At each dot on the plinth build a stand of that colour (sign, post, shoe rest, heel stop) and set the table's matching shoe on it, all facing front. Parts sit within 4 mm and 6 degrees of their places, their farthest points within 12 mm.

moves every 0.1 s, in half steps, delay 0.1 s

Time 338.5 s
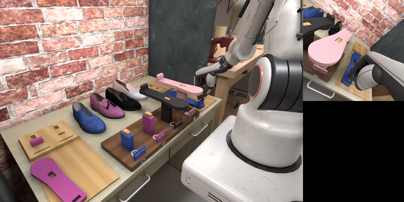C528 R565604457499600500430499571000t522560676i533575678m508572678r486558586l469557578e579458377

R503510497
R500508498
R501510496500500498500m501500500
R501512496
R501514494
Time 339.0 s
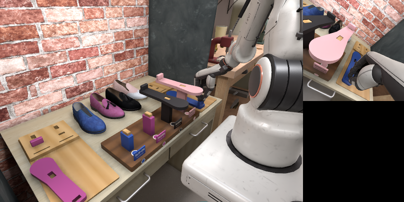C528 R565606457499600500430499572000t522560676i533574678m509572677r486558586l470557578e580458378

R501516494
R504518493
hold
hold
hold
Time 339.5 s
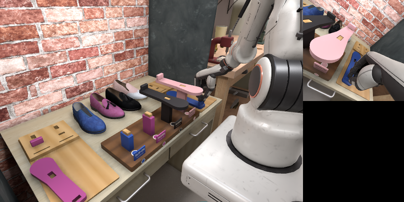C528 R566606456498600501430498572000t522560676i533573677m509572677r486558586l470557578e580458378

Ri501501500
R504518493t500503499
hold
R504516491m499501501
R502514492i500501501
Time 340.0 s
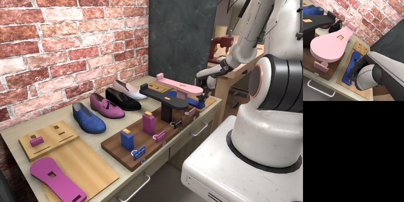C528 R566606456499600501430498572000t522560676i534574677m509572677r486558586l470557578e580458378

R501510494t500502499
R501504494
R501498496t500502499
R500490498m501500500
R500480498
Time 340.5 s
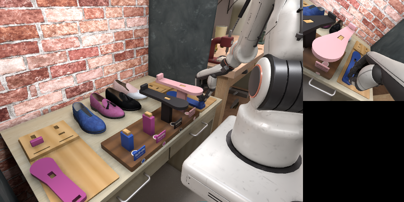C528 R566605455499600500430500572000t522560675i534575678m508572678r486558586l470557578e580458377

R500474498
R500478500
R500486500
Rt499503500
Ri500499500
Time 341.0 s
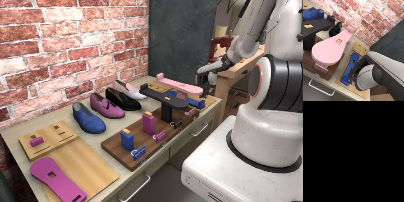C528 R566601455500600500430500572000t522560676i534575678m509572678r486558586l470557578e579456373

hold
R498498502500504500500t499502499
R494492507497514497500t499492501i500507501m500509501r500500502l500500502
R491486514491526494500t500481501i502525503m500525502r500500503
R488482520490530492500t499465501i501529501m500537501l500500502
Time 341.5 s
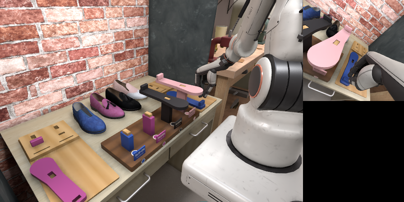C528 R566599457501600496438504578009t522553677i535584680m509583679r486558588l469557579e577455372

R487482524490532492500t500472500i499525499m500527499r500500503l500500502
R487484524491532494500t499479499i498514497m500515498r500500503l500500502
R487486522491530494500t500491499m500504499l500500502
R488488520493528496500t500496500r500500503l501500502
R488492518495528497500r500499502
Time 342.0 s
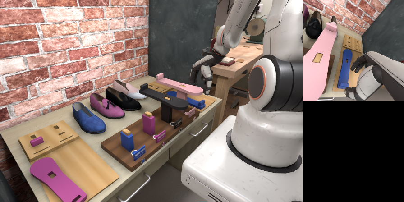C528 R562596462504599485463515592068t521521676i533610678m509611678r486558592l469557582e573455371

R486494517494530499500r500499502l501499502
R486496516496530499500
R486498516498530500500
R486500516498530500500
R485502515498532500500
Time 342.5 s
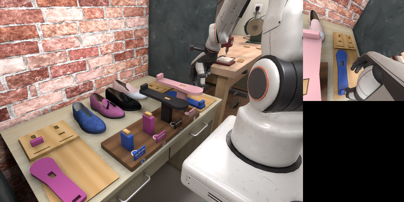C528 R559595467499598480490520598068t521521677i533611678m509611678r486557594l470556584e570455373

R485502513498532500500
R485502513500532500500
R485504513502534500500
R483506513502534498500
R481508512502536498500
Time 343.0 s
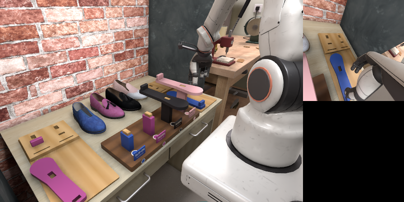C528 R555597471493598481521520596068t521521677i533611678m509611678r486557594l470556584e566457376

R481508512504536499500
R479510512507538497500
R477512511509540494500
R470512514512542490500
R464514517515546489500
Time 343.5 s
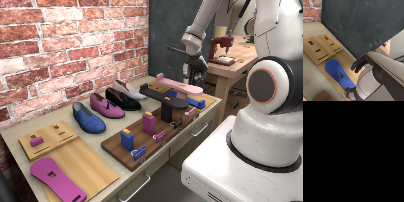C528 R548600476492599491556512582068t521521677i533611678m509611678r486557594l470556584e559460380

R464514515513542486500
R468514514511534486500
R480510508508520491500
hold
R500498498
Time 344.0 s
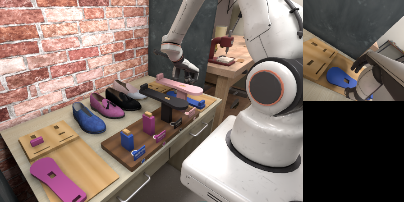C528 R542603479499600502575499566068t521521677i533611678m509611678r486557594l470556584e549466386

hold
hold
R502510498
R502524498
R502536498
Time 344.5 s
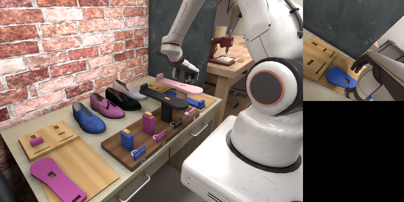C528 R542605479499600501575500566068t521521677i533611678m509611678r486557594l470556584e549467387

R502540498
R502534498500500500500
R500522498
R500514498
R500512498
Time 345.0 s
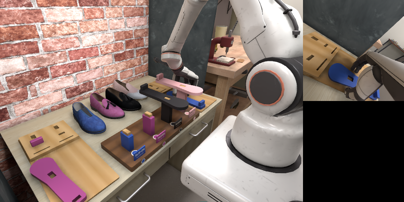C528 R542613480499600501575500566068t521521677i533611678m509611678r486557594l470556584e547471392

R502508498
hold
hold
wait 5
Rt500505500i500497500m500496500
Rt500506500i500495500m500495500
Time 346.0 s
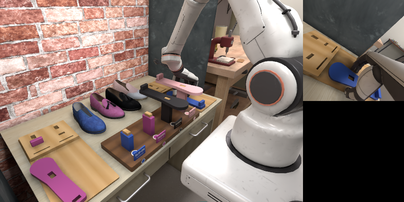C528 R543615480499600501575500566067t521522677i533610678m509610678r486557594l470556584e547471392

Rm500495500
Rt500505500i500496500m500495500
Rt500504500i500496500m500495500
Rt500504500i500496500m500495500
Rt500499500i500501500m500495500
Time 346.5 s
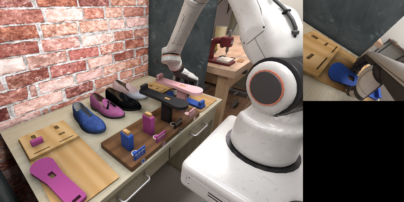C528 R543615480499600501575500566054t521528677i534604678m509602678r486557594l470556584e547471392

Rt500508498i500498499m500497499r500500499l500500499
Rt501520496i499492499m500494498r500500496l500501497
Rt502530493i499487498m500489496l501501496
Ri499486498m500488496r500500496l501501496
Rt502528493i499485497m499486495r500500496l501501497
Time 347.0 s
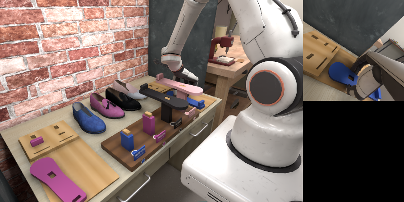C528 R543615480499600501575500566050t521531676i534604678m509602678r486557590l470557580e547471392

Rr499500496l501501497
Rm499486496r499501496l500501497
Rr500501496l500501497
R500496498
R500488498r500501496l500501497
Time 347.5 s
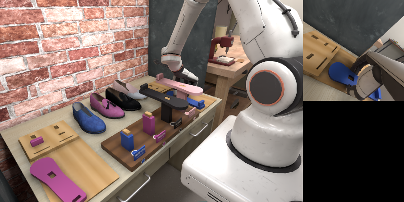C528 R543615480499600501575500566050t521531676i534603678m509601678r486558584l470558576e547471392

R500480498
R502476498
R502478498r499502498l500500498
hold
R500494498
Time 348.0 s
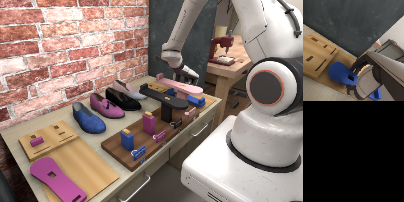C528 R543610479499600501575500566050t521531676i534603678m509601678r486560580l469559572e548469390

hold
hold
R498474500500498500500
R494444499500496500500
R488410498500490498500
R483390492500484498500
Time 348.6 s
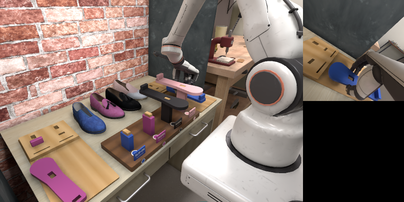C528 R541599479500600502573499569050t521531676i534603678m509601678r486560580l469559572e550464384

R476378487500476498500
R470376477498470500500
R460380469498462500500
R453390459500456498500
R445408450500448498500
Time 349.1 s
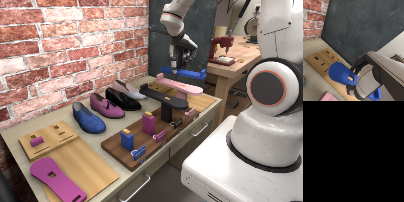C528 R532568472501600502548498588050t521531676i534603678m509601678r486560580l469559572e559452360

R440424438500442500500
R435448431498438500500
R434464427498434500500t503528493i498485497r500501499
R434482427498434502500
R436494427499436504500
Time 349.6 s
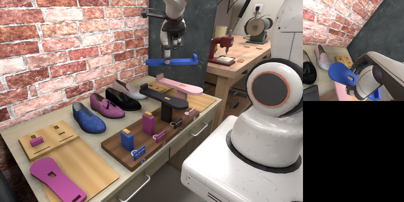C528 R514555454502600503491497600050t522531676i533603678m509601678r486561579l469559572e569448340

R443502433500442502500
R450506438498448502500
R455510443498452502500
R456512448497456503500
R458514448497458503500
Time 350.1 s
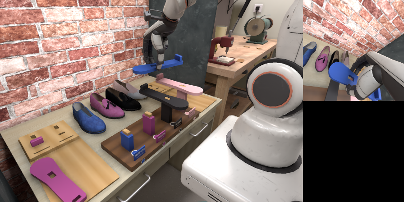C528 R500557437501600503446498584050t522531676i533603678m509601678r486561579l469559572e573448333

R460516449498456502500
R460518447498456502500
R458520446498456502500
R456522439498452502500
R454526435498448502500
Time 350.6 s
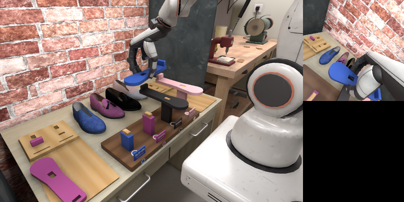C528 R489562423500600503415499553050t522531676i533603678m509601678r486561579l469559572e572448335

R452532428498444502500
R453536425496440501500
R452540420496434501500
R454542419495434503500
R459546412495432503500
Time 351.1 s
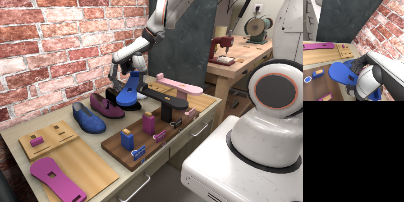C528 R475572402499600502400499498050t522531676i533603678m509601678r486561579l469559572e565448344

R470548410496430501500
R486546413496432501500
R502546415496436501500
R518542426496444499500
R530534443496456499500
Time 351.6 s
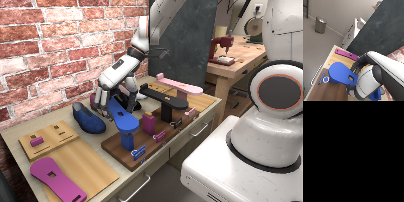C528 R472584379499600501419500441050t522531676i533603678m509601678r486561579l469559572e554451352

R527524467496468499500
R517516487496480499500
R507510497496490499500
hold
hold
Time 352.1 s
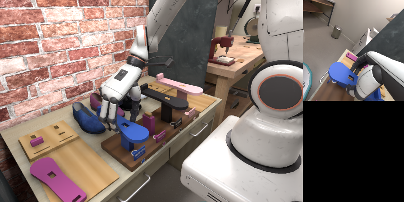C528 R476588375499600499431499428050t522531676i533603678m509601678r486561579l469559572e550452355

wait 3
R502498500
Rt501528493
hold
R502498500
hold
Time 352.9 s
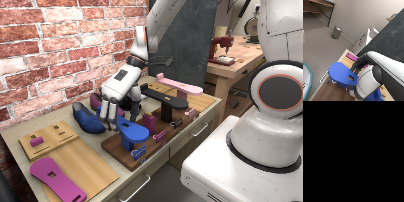C528 R476588375500600499431499428050t521531676i533603678m509601678r486561579l469559572e550452355

hold
R504504501502500500500
R506510499502498498500
R505512497502498498500
R502510498
R502508500
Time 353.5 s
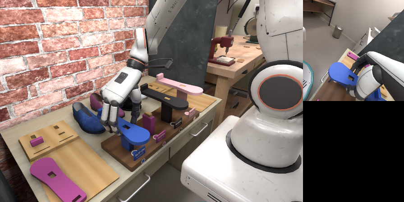C528 R477591375501600501431501427050t521531676i533603678m509601678r486561579l469559572e549453356

R502506500
R502508500
R504510501
hold
R502504500
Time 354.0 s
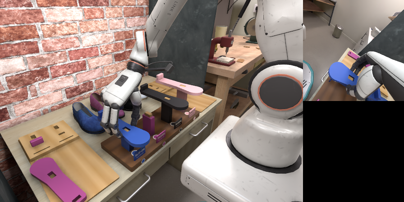C528 R477593375500600500431500427050t521531676i533603678m509601678r486561579l469559572e548453357

hold
hold
R502504498
R502506498
R502506498
R502506498
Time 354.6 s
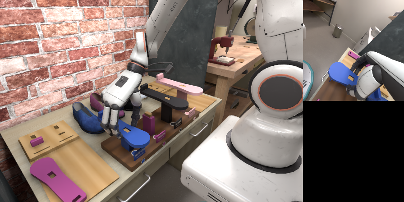C528 R477594375500600501431501427050t521531676i533603678m509601678r486561579l469559572e547453357

R502508498
R500508498
R502510500
R502512500
hold
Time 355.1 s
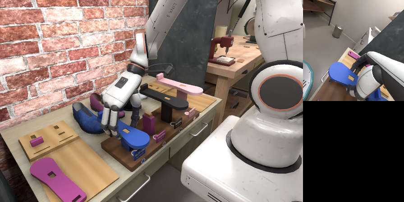C528 R476594375500600500431500427050t521531676i533603678m509601678r486561579l469559572e547454358

hold
hold
R504502499
R504496499
R504496499
hold
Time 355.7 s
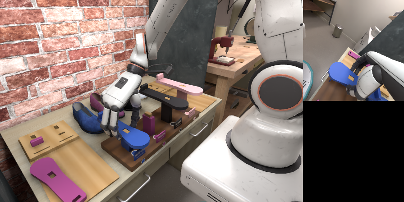C528 R476595375500600501431500427050t520531676i533603678m509601678r486561579l469559572e547454357

Rt503528494m500486495
hold
R502498500t503521496i499489498m500490497
R502500500t501507499i500496500m499497500
R502502500t499500500i500501500m500501500
Rt500499500i500502500m500502500
Rt500499500i500502500m500502500
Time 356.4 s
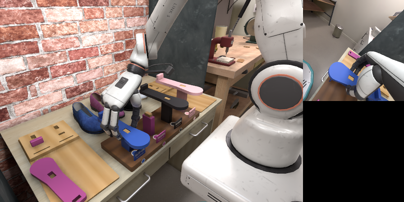C528 R476595375500600501431501427053t521529677i533604678m509602678r486561579l469559572e547454357

Rt500498500i500502500m500502500
Rt500494500i500505500m500506500r500499502l500499502
Rt500493500i500506500m500507500r500496504l501496504
Rt501495500i500504500r500497509l500499506
Rt501503500i500499500m500499500r500498513l501498510
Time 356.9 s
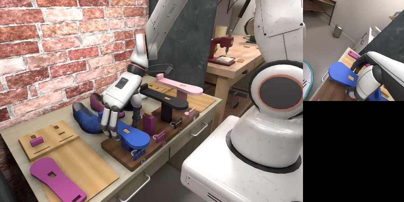C528 R476595375500600501431501427066t520523677i533611678m509609678r486558582l469556575e547454357

R500486500500502500500t501507500i500495500m500495500r500500510l501499509
R500468500500508500500
R484464499502526498500i500495500m500497500
R463474500505548497500t500503500i500499500
R438486501506556493500t500499500
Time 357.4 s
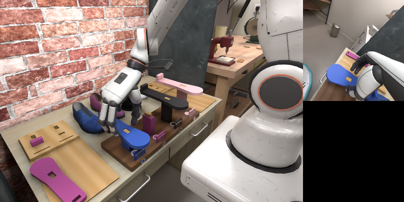C528 R474589375502600501422502438055t522529677i533605678m509605678r486557594l469555585e552451352

R420492503506554491500t500499500i500499500
R409496505506548493500t500499500
R409498505505544495500
R413502506505540497500
R415504506502538498500
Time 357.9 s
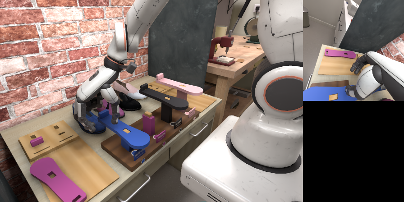C528 R452588376512599502403512480054t522528677i533604678m509605678r486557594l469555585e543453351

R419504505502536500500
R423506506503534503500
R427508507503532505500
R429510505501530504500
R429512505501528504500
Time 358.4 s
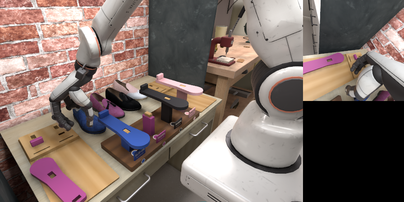C528 R431591378513599498402514513054t522528677i533604678m509605678r486557594l469555585e530459352

R431514506503528507500
R432516504503528507500
R434516504503528507500
R432518504504528509500
R434520502504528509500
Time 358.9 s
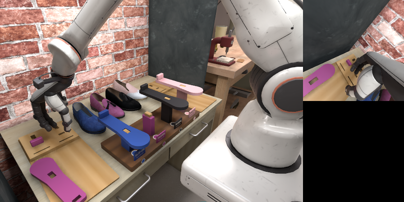C528 R412595380509599496408510539054t522528677i533604678m509605678r486557594l469555585e517467351

R434522502506528509500
R430524503506532509500
R432524504506534509500
R448518503507532508500
R469510502507528506500
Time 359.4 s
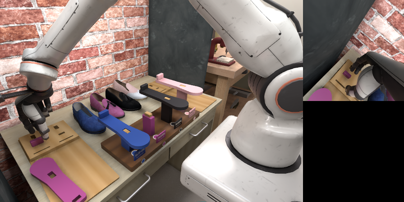C528 R393602380502600498423503564054t522528677i533604678m509605678r486557594l469555585e504479348

R487502501
R498500502
R502498500502500502500
hold
hold
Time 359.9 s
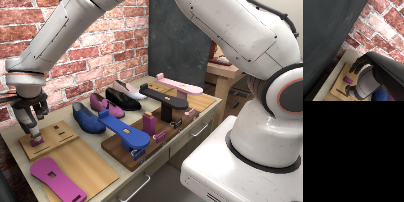C528 R390602381499600500430499571054t522528677i533604678m509605678r486557594l469555585e502481347

R502516500500500500500t500504500i500496500m500496500
R502534500t500505500i500495500m500495500
R502538500t500505500m500495500
R502528500t500505500i500495500m500495500
R502514500t499504500i500495500m500495500
